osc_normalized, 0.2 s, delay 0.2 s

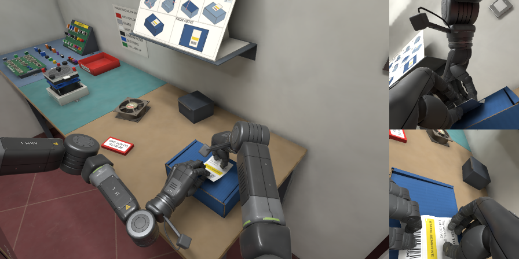R 592 -104 86, 3 5 -100, 50 87 6, 20, tips 15 29 124, 21 64 125, 4 65 126, -12 65 122, -28 67 109. L 511 -108 98, 87 1 -50, -50 -7 -87, 0, tips 15 -39 124, 21 -51 125, 4 -52 123, -12 -48 121, -28 -49 109. Base. Camera 167 -395 643, 56 52 -64, 66 -75 -3

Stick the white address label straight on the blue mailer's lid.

[0.000, 0.000, 0.000, 0.000, 0.000, 0.000, 0.58, 0.000, 0.000, 0.000, 0.000, 0.000, 0.000, 0.000, 0.000, 0.000, 0.000, 0.000, 0.000, 0.000, 0.000, 0.000, 0.000, 0.000, 0.000, 0.000, 0.000, 0.000, 0.90, -0.001, 0.020, 0.000, 0.000, -0.030, 0.000, 0.000, -0.024, 0.000, 0.000, -0.023, 0.000, -0.003, -0.017, 0.000, 0.000, 0.000, 0.000]
